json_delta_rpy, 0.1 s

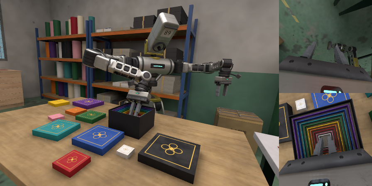R 402 -291 864, 33 -41 -85, -78 -62 0, 16. L 361 371 938, 0 0 -100, 1 -100 0, 61. Base. Camera 992 -525 1097, -90 40 -19, 40 92 5

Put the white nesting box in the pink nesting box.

{"right": {"position": {"x": 0.3, "y": 0.0, "z": -1.2}, "grip": 0.18}}
